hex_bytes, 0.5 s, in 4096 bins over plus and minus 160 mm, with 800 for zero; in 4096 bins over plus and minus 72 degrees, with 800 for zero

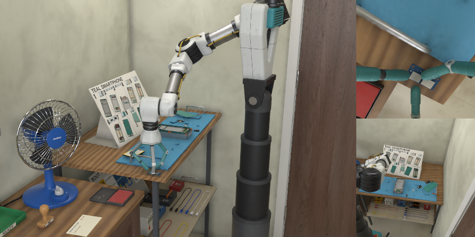R -104 818 1699, 0 100 0, 94 0 -33, 20, tips 0 -17 167, 14 8 167, -14 8 168. Base. Camera 809, 0 32 95, 100 -1 0

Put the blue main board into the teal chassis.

7FE80087C800800800E2D800800800800800800800800800800800800
